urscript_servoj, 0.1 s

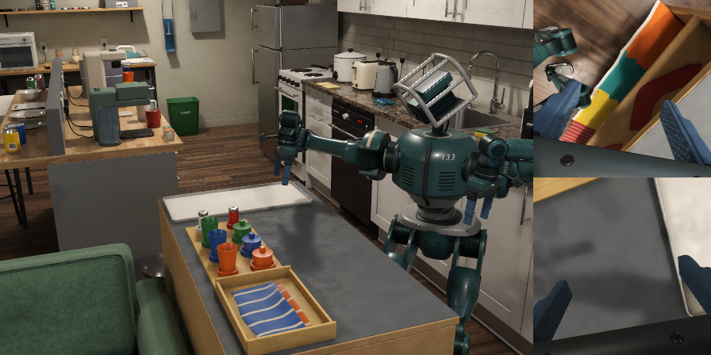R joints 88 101 -56 119 -83 113 66, 286 -477 154, 13 -12 -98, -74 -67 -1, 108. L joints 131 54 -107 114 -61 89 -52, 388 204 163, 6 -10 -99, 93 -34 9, 80. Torso joints 267. Base. Camera 1986 420 811, -82 -46 -32, -48 88 -2
servoj([1.5329, 1.7581, -0.9737, 2.0794, -1.4417, 1.9716, 1.1560]) # right
rq_move(6) # right
servoj([2.2869, 0.9407, -1.8640, 1.9874, -1.0711, 1.5592, -0.9143]) # left
rq_move(69) # left
set_torso([0.267])
set_base([0.000, 0.000, 0.0000])

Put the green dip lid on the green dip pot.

servoj([1.5382, 1.8111, -0.9701, 2.1076, -1.4139, 1.9736, 1.1575]) # right
set_base([0.000, 0.000, -0.0001])
